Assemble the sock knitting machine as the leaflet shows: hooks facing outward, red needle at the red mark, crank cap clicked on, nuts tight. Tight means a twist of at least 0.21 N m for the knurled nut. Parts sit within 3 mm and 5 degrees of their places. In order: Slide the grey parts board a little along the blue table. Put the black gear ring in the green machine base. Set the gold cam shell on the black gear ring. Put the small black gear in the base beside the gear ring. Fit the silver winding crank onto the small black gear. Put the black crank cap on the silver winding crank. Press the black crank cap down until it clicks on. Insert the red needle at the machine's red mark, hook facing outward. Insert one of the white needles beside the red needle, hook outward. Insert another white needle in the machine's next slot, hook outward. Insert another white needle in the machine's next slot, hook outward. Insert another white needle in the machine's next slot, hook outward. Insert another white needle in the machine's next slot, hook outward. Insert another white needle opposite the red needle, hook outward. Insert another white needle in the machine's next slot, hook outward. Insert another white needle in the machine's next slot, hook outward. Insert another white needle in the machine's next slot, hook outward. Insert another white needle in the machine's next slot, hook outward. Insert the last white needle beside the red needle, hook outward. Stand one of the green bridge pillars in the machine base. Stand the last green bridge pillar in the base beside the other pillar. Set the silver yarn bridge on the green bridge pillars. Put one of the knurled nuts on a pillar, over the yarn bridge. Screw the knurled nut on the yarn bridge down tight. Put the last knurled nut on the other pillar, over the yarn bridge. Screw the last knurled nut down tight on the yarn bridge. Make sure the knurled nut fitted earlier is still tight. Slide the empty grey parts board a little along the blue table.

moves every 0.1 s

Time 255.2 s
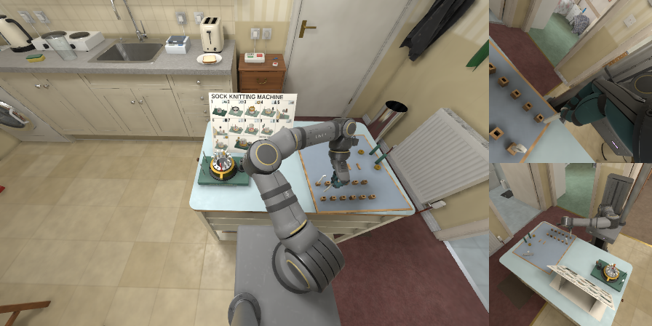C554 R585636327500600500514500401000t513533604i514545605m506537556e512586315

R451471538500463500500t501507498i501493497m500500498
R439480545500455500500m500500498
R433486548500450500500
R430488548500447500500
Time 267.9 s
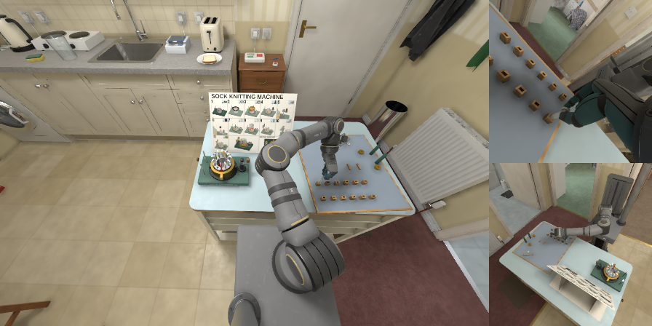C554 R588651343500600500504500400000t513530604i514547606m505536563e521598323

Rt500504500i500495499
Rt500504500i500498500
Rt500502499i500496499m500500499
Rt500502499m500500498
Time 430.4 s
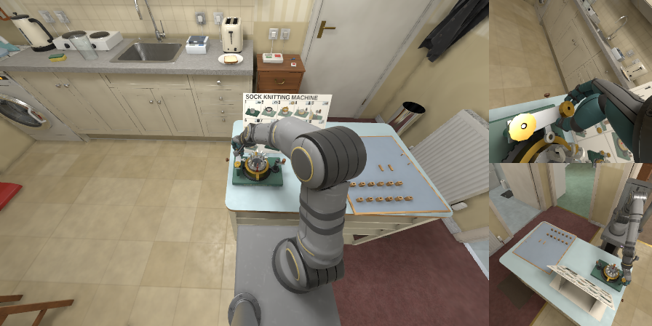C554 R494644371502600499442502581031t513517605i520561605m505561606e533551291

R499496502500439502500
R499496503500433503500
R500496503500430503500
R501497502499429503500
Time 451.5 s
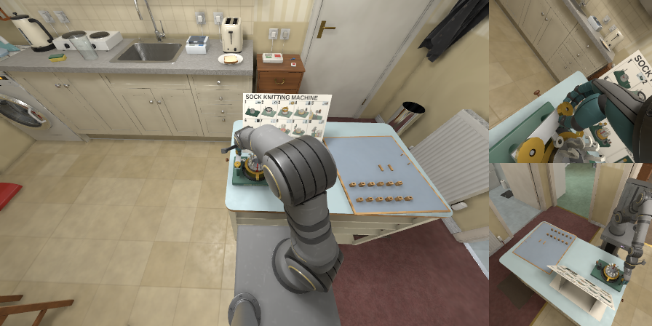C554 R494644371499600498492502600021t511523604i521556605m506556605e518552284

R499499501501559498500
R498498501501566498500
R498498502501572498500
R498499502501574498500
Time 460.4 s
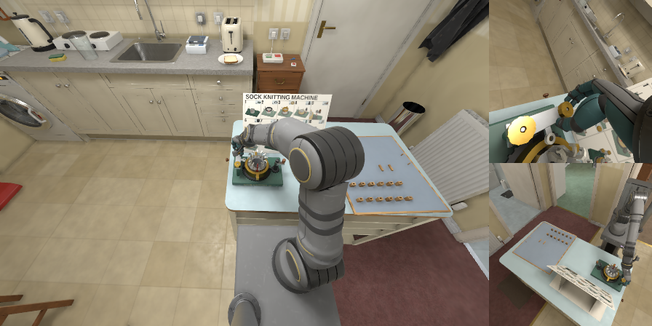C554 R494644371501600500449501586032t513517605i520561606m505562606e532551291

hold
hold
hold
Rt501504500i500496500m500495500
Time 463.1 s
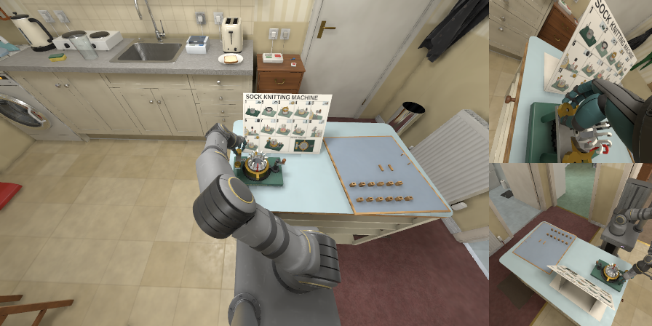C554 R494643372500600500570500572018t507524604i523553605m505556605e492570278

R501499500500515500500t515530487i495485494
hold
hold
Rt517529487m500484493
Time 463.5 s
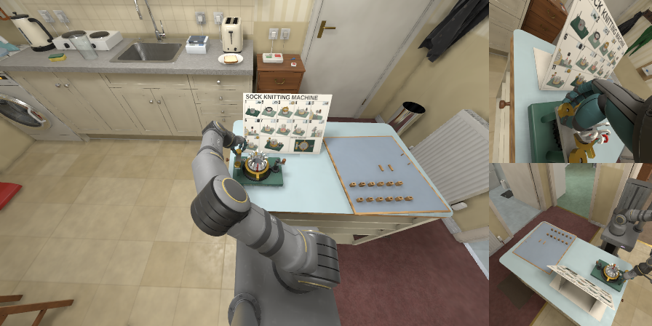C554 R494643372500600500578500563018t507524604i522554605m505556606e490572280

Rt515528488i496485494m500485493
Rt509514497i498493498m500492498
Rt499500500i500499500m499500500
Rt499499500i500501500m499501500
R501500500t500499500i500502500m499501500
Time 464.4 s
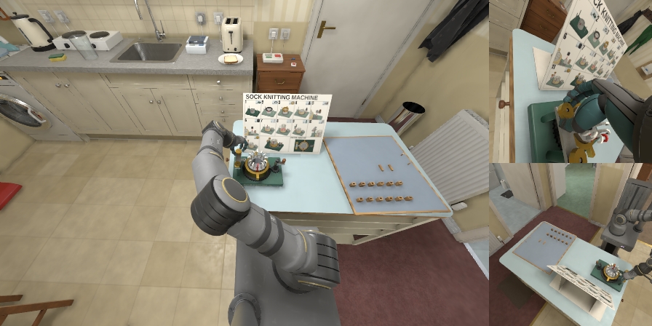C554 R494643372500600500578500562030t508518604i522560605m505562606e490573280

Ri498502500
Rt503500501
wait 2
Rt501498500i500502500m500501500
hold
R501497500
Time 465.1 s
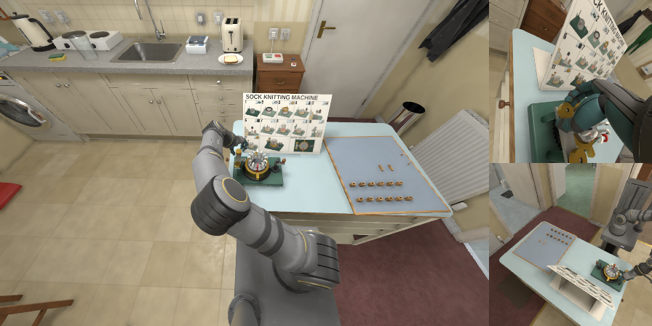C554 R494643372500600500578500562035t513516605i520563605m505563605e490573280

R501489500
R501481497
R500479486
R500481472500501500500
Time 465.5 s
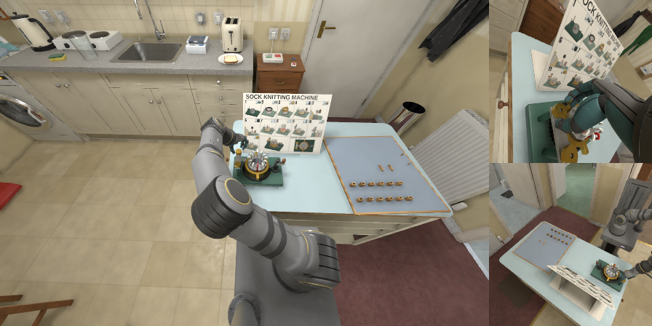C554 R494638369500600500578500562035t513515605i520563605m505563605e491570278

R499487459500502500500
R499494453
R500504461
R500510474499501500500
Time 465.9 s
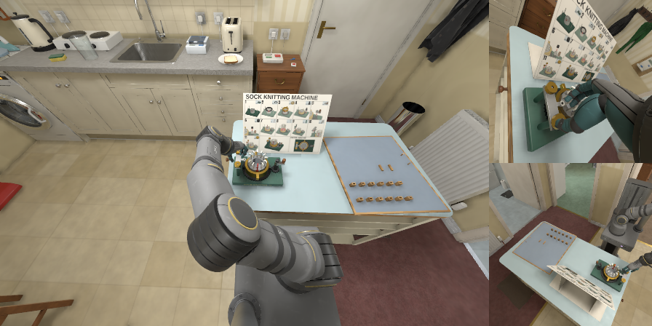C554 R493637356500600501579500561035t513515605i520563605m505563605e493565267

R501510487
hold
hold
hold
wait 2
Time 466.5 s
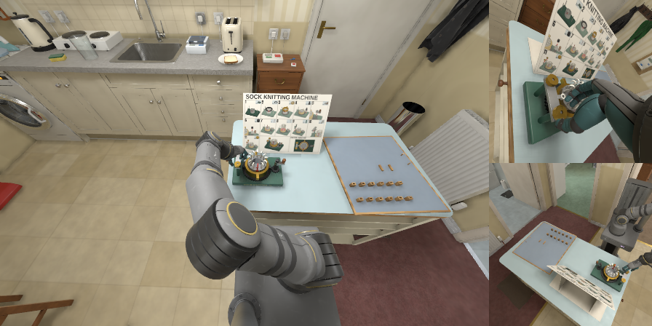C554 R493639354500600500580500560035t513515605i520563605m505563605e493565265

R501500501t500501500i500499500
R501504501
R501509501
R501512500
R502512500
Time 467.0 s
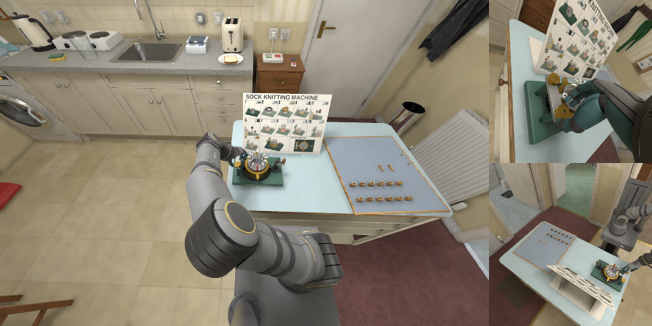C554 R493641354500600500580500560034t513516605i520562605m505563605e492566265

R502509500
hold
hold
hold
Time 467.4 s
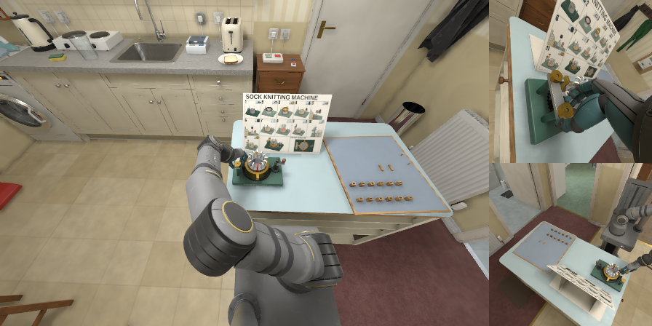C554 R493643354500600500580500560034t513516605i520562605m505563605e492566265

hold
Rt500506500i500494500m500494500
Rt500511500i500489500m500489500
Rt500505499i500498499m500498499
Rt501516495i499493498m500494497
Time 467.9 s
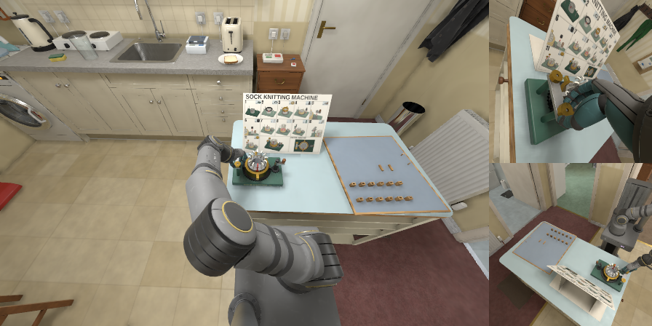C554 R493643354500600500580500560023t513522605i520557605m505558605e492566265

Rt503529488i498487495m500487494
R501499501t505535482i497481493m500483492
R501499501500505500500t505534483
R501499501500512500500t505535482i497481493m499482492
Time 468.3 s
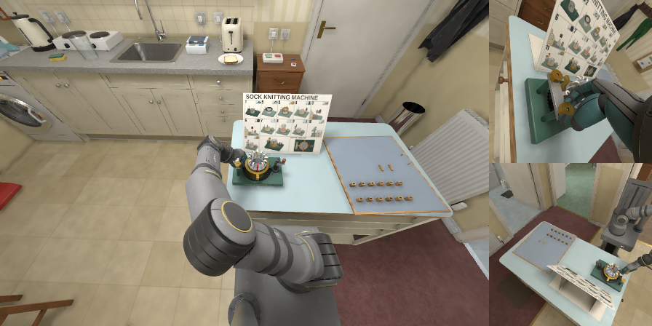C554 R493644354500600500581500558020t513524604i519556605m506557604e491567266

R501499501500520500500
R501499501500526500500i498481493
R501499501500529500500
R501499500500531500500
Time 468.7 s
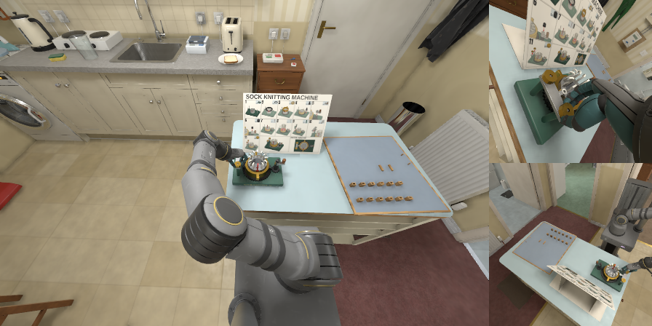C554 R493644354500600500594500534019t507525603i521554605m507558605e488571269

R501499500500531500500
R502499499500531500500t513535482i497484494m498480491
R501499499500526500500
R501499499499517500500t517534482
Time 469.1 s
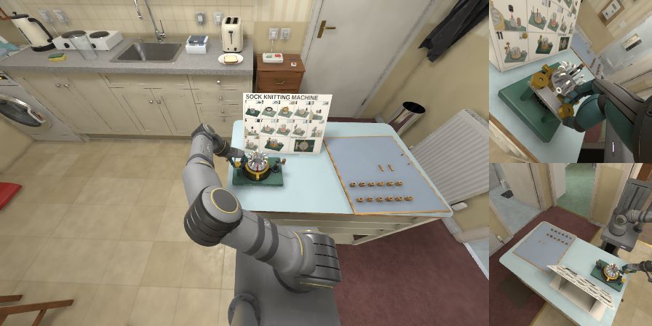C554 R493644354500600500600500502017t504525603i522554605m509557605e486577276

Rt518535482m496479490
hold
Rt519535482
R500499500t520534482
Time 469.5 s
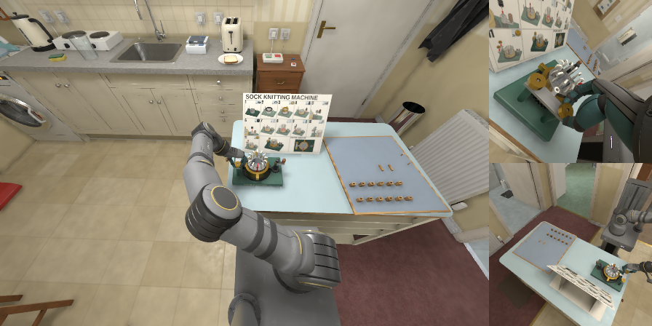C554 R493644354501600500600499498018t504525603i522554605m511557605e486578278

Rt515527490i497488496m494483493
Rt505510498i499496499m497494498
Rt496500499i500501500m501500500
Rt497500499m503501500
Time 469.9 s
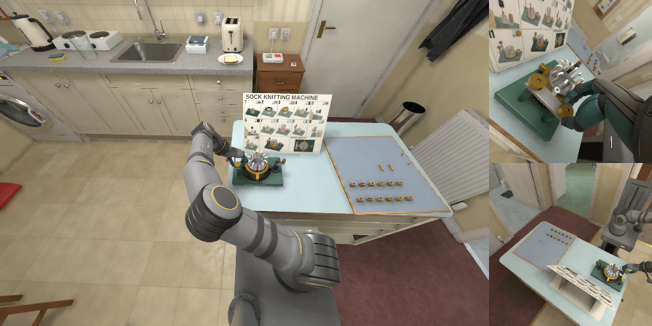C554 R493644354500600500600500498022t505523603i522556605m510559605e486578278

Rt498499499i500501499m502501499
Rt499499500i500502500m501501500
R501499500t501494500i499505500m500504500
Rt504494501i499506500m497505500
Rt506496501i499505500m497503500
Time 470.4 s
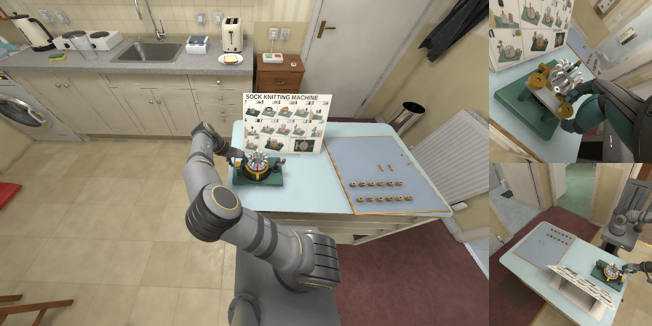C554 R493643354500600499600500498031t506519603i522561605m510563605e486578278

Rt506499501i498501500m496499500
Rm497497500
Rt503500500
Rm499498500
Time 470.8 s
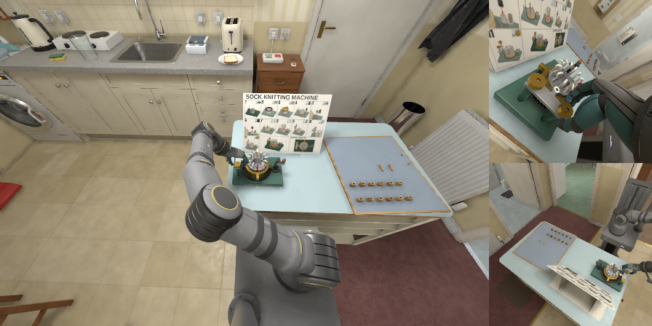C554 R493643354500600499600500498032t512517604i520562605m506561605e486578278

Rt501500500m499499500
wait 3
R501498500
R501490500
R501482500
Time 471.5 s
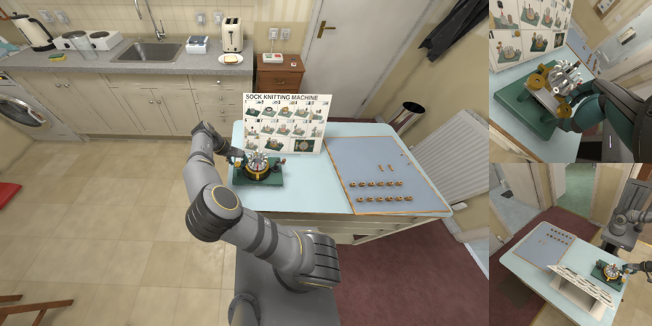C554 R493642354500600499600500498031t512517604i520562605m505561605e486577278

R501483501
hold
hold
hold
hold
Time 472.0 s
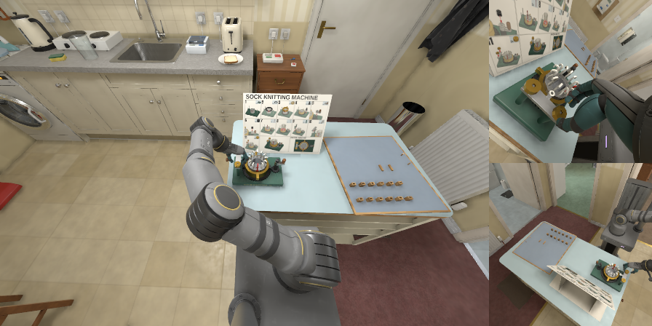C554 R493638354500600500600500498031t512517604i520562605m505561605e487576278

hold
Rt500497501i500504502m500497499
Rt500489502i498513502m499486490
Rt500480500i496520500m499476473
Rt500477498i495521497m500481465
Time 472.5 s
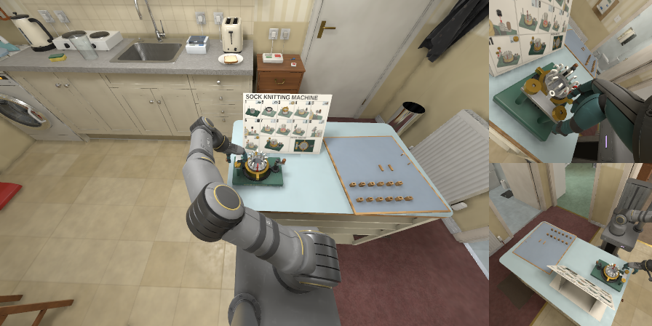C554 R493639354500600500600500498044t512503606i517578606m504541586e487576278

Rt501483497i495514497m501491471
Rm501498487
Rm500499495
Rt500498500m500500497
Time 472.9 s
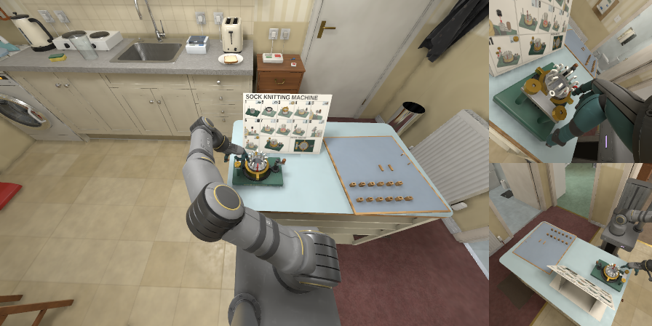C554 R493639354500600500600500498059t513490603i513589604m505536565e487576278

hold
hold
hold
R501498500t500501500i500498500
R501490500t500506501i500489501
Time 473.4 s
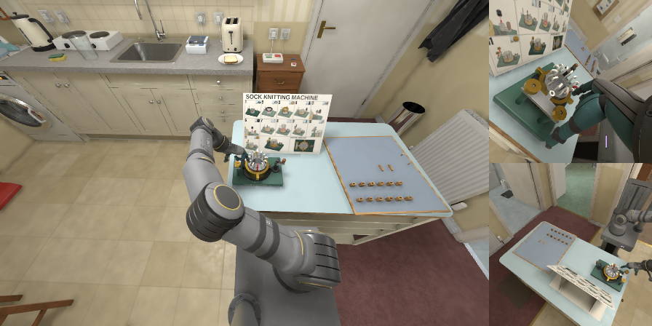C554 R493638354500600499600500498060t513490603i513588604m505536563e487576278

R501480500t500511501i500484501
R501473500t500515501i500491501
R501472500t500513500i500493500
R501479500t500509501i500489500m500500499
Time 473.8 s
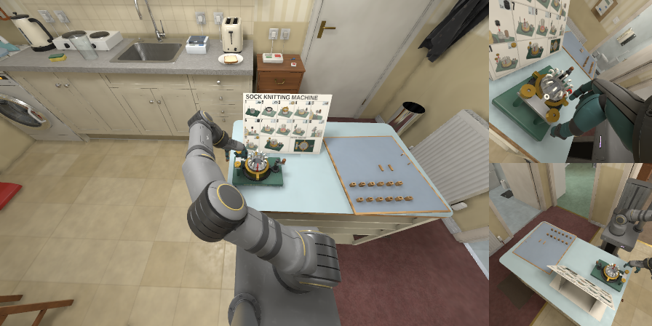C554 R493631354500600500600500498038t513504605i513574605m505536563e489573277

Rt500502500i500497500
Rt500501500
hold
Rm500500501
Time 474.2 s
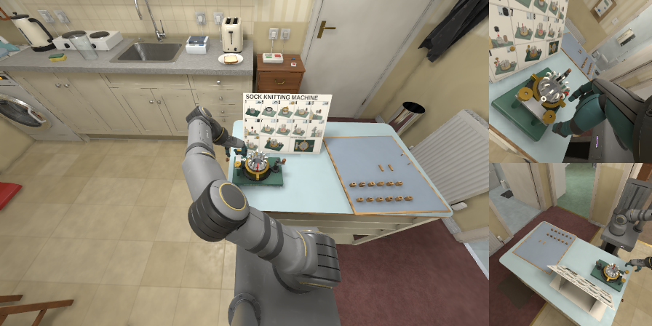C554 R493629354500600500600500498033t513508605i513571605m505536562e489572277

hold
B500497500
B500487500
B500472499
B499458499
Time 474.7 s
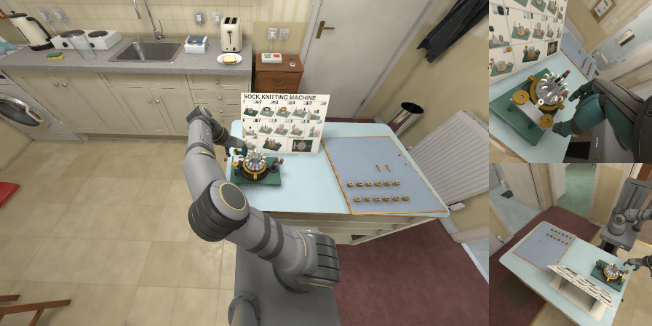C554 R494629354501600499600499498033t513508605i513571605m505536563e491572277

B499447499
B499440499
B500438499
B500439499
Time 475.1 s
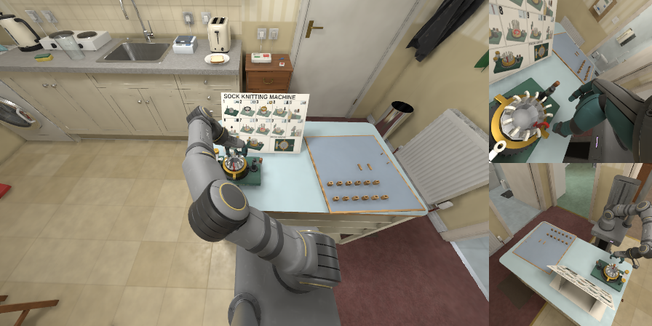C554 R493629354500600500600500498033t513508605i513571605m505536563e489572277

B499445499
B499454500
B500467500
R499500501 B500481500
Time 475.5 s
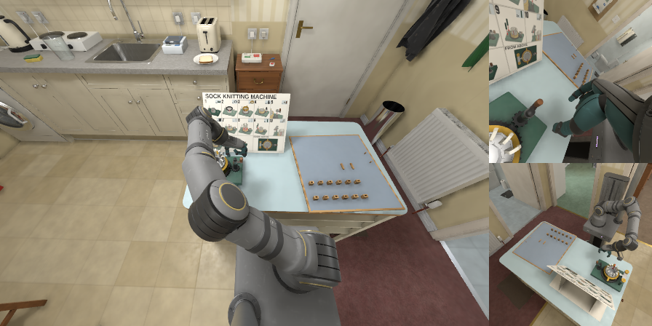C554 R493629354500600500600500498033t513508605i513571605m505536563e488572277

hold
hold
hold
hold
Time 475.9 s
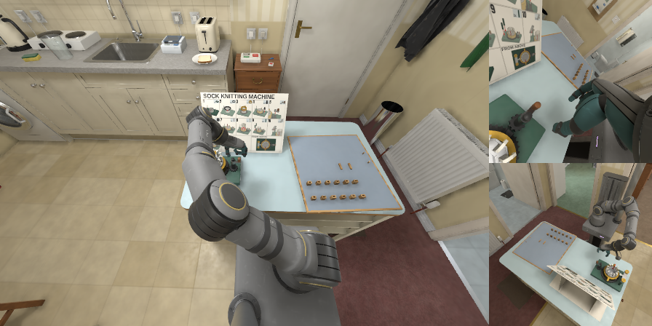C554 R493629354500600499600500498033t513508605i513571605m505536563e489572277

hold
R508501501500498500500
R515503502500495500500
R526505503500491500500
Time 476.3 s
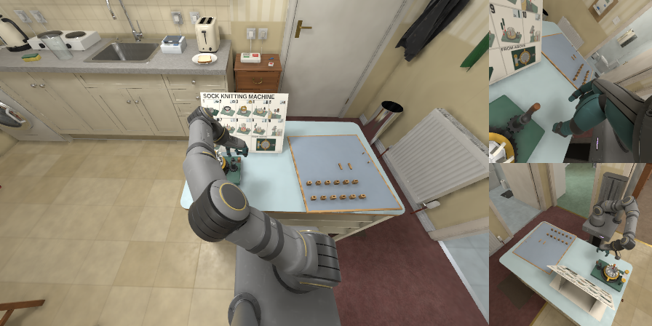C554 R495629354500600499600500500033t513508605i513571605m505536563e490572277

R536507504500488500500
R551510506500482500500
R566513508500477500500
R576515509500473500500
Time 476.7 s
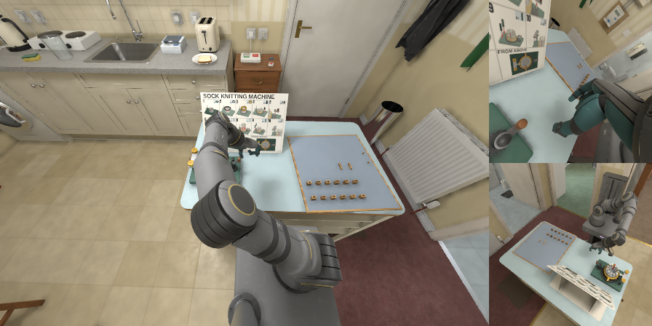C554 R509632356500600499598500517033t513508605i513571605m505536563e494566274

R581517509500471500500
R583517509500471500500
R583517509501471500500
R584517509501471500500
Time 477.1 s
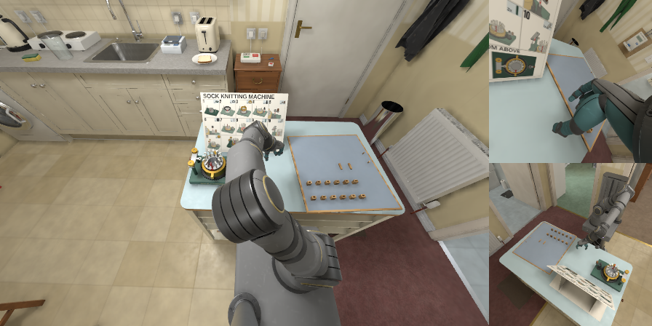C554 R535638359500600499588501548033t513508605i513571605m505536563e504557274

R582517509501471500500
R576516509501473500500
R569515508501475500500
R561512508501478500500e554491521
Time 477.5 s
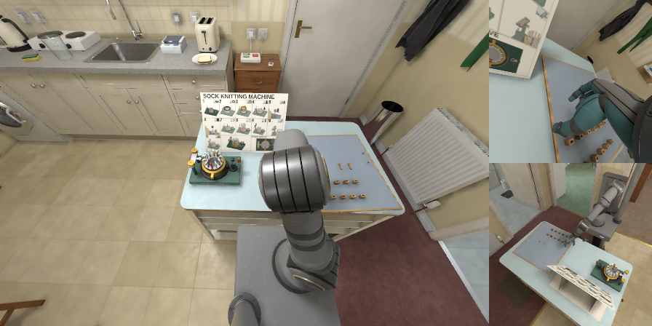C554 R560643361500600499569501572033t513508605i513571605m505536563e520551282

R553510506501482500500e550494517
R546507506501485499500e547497512
R540506505501486499500e547498508
R538506505501487500500e548500504
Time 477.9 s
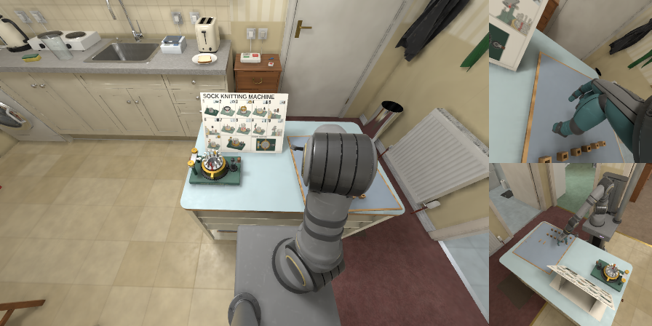C554 R575647363500600499554501584033t513508605i513571605m505536563e536549287

R538506505501487500500e549503502
R538506504501487500500e550505500
R538506504501487500500
R538506505501487500500
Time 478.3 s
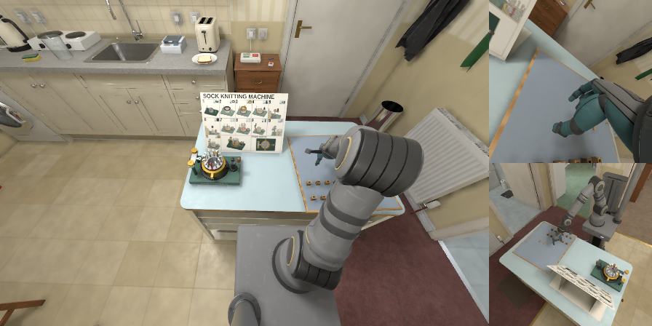C554 R587649365500600499541501591033t513508605i513571605m505536563e552550288

R542507506500485500500
R555510507500480501500e561524497
R568514508501476501500
R575520509501474501500
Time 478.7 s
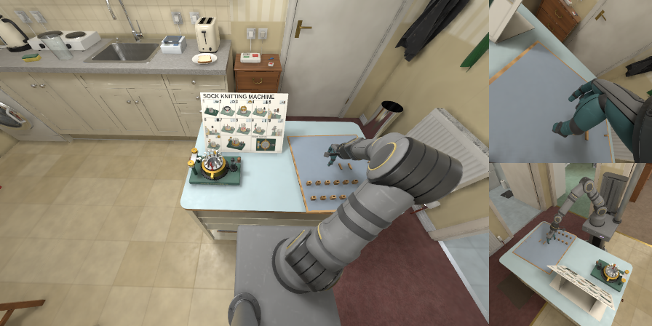C554 R603652367500600498522502598033t513508605i513571605m505536563e570557287

R571525508502476500500
R553530505501482500500
R533530502501489500500
R515521500
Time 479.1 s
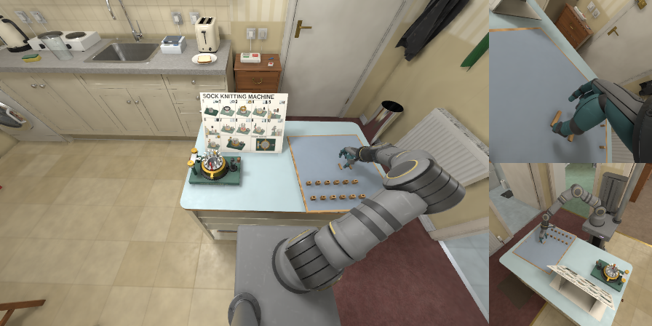C554 R622661369500600500499500600033t513508605i513571605m505536563e587573289

R506511500
hold
hold
hold
hold
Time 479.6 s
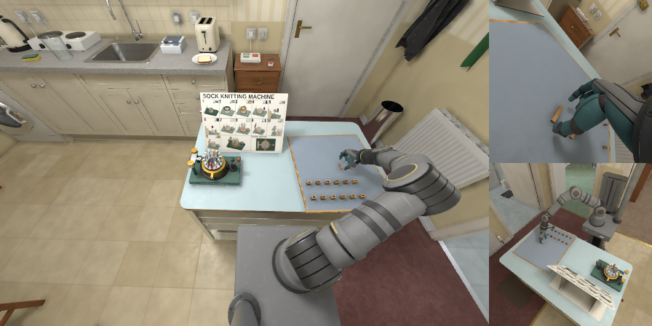C554 R623664369500600500498500600033t513508605i513571605m505536563e589575289

hold
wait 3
R498506501500499500500
R498511501
R498515501
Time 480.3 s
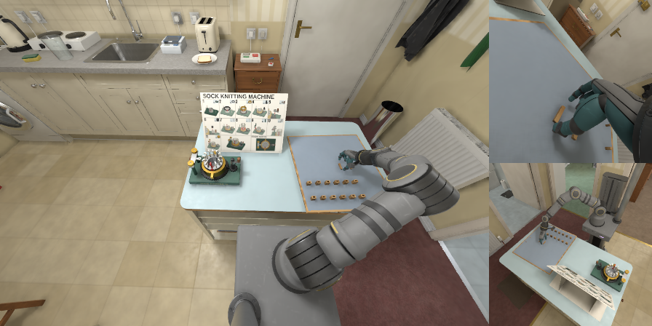C554 R623666369500600500497500600033t513508605i513571605m505536563e589576289

R499515500
R499511500
hold
hold
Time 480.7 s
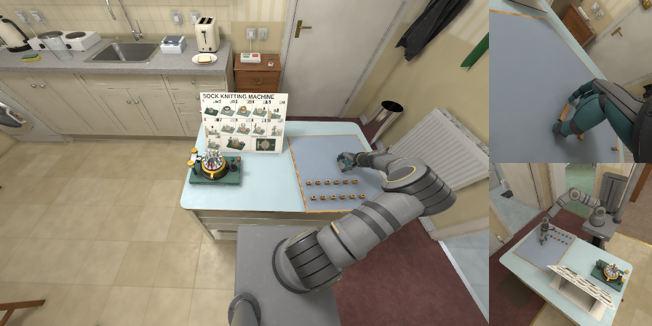C554 R623669369500600500497500600033t513508605i513571605m505536563e591578289

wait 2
Rt500502500i500497500
Rt500508500i500491500
Rt500501500i500497500
Rt501512499i501488499m500500498
Rt501523495i502478495m500500497
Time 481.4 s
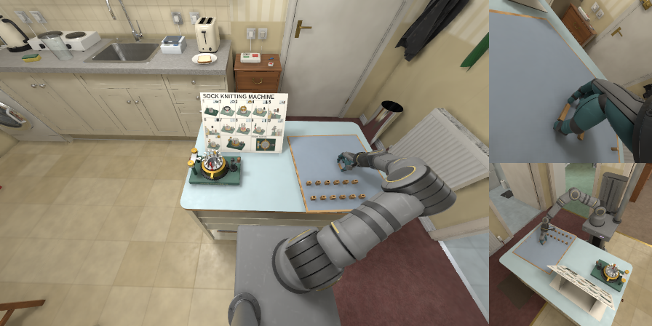C554 R623669369500600500497500600026t513512605i513564605m505536562e591578290

Rt502531491i503472491
Ri503475491m500500497
Rt503529491i504473490
R500500502t503528491m500500497
R500500508t502526492i503475492
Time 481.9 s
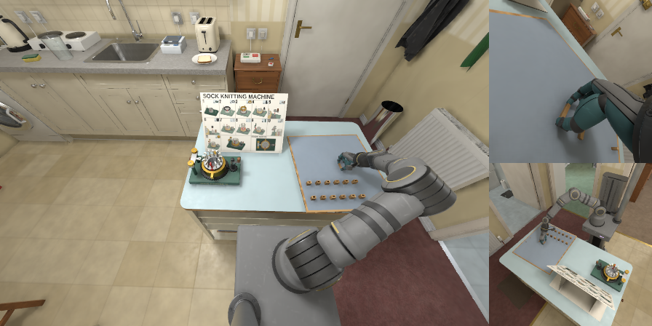C554 R623669369500600500497500600018t513517604i514560605m505537558e591578290

R500500515t501522494i502479494m500500497
R500500522t501520495i502483495
R501500526500500499500t501517496i501488497m500500498
R501500528t501513498i501493499m500500498
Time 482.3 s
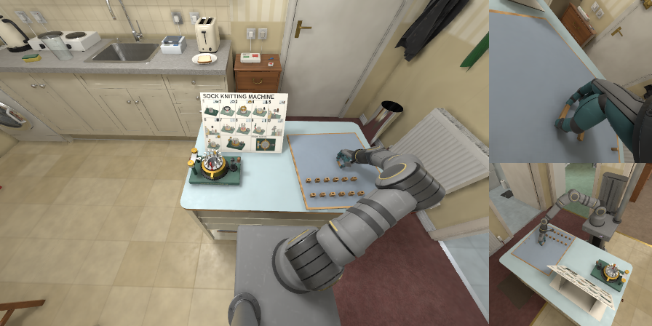C554 R623669374500600500497500600019t513515605i513558605m505537555e590581294

R501500528t500510498i500495499m500501498
R500501527i500496499
R500501527i500495499
R500501527t501515497i501491498
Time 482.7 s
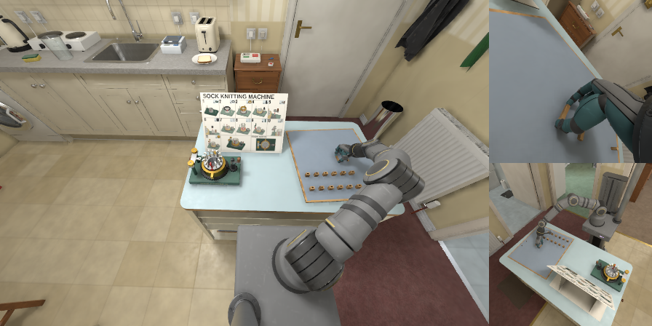C554 R623669383500600500497500600021t512515604i513559605m505537553e588586300

R500500527t502522495i502485496
R500500527t502524494i502483495
R501501527t502525494i502482495
R501501525t502523495i502483495
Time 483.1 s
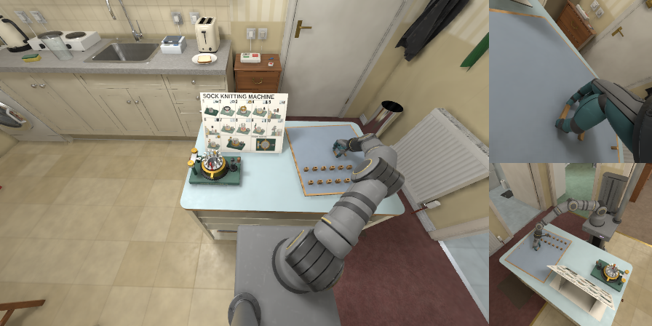C554 R624669391500600500497500600020t512515604i513558605m505538553e586593306

R501501521t502521495i502484496
R500501514t502519496i502487497
R500501508t502516497i502490498
Rt502514498i501492498
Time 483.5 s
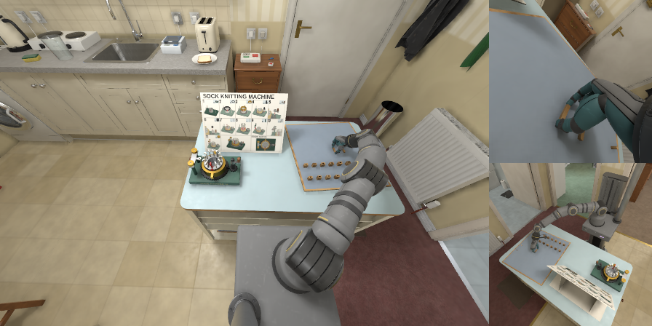C554 R624669396500600500497500600020t512515605i513558605m505538553e584600310

Rt502512498i501494499
Rt502512498i501495499
Rt502512498
Rt501506499i500497499
R499500501t499500500i499500500
Rt500499500i500501500
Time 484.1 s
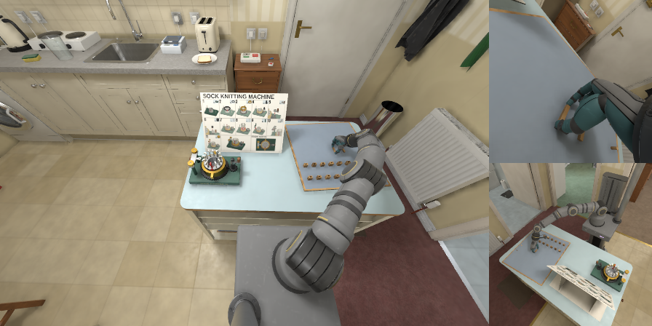C554 R624669397501600500497500600023t512513605i513559605m505538553e584600310

Rt500499500i500502500
Rt500499500i500503500
Rt500498500i500503500
Rt501493500i500511501m500499503
Ri500512500m500499506
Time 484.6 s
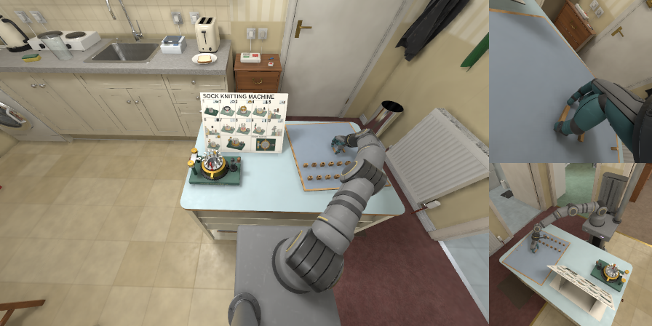C554 R624669397501600500497500600028t512509605i513563605m505537554e584600310

Rt501497500i500512500m500499506
Rt500501500i500508499m500500505
Ri500503500m500500504
Rt500502500i500498500
